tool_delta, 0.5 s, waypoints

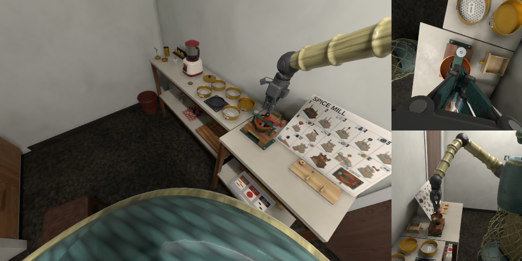R 371 513 583, 0 100 0, 81 0 58, 0. Camera 730, 0 77 64, 100 0 0

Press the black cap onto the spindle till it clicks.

R500500513500500500501
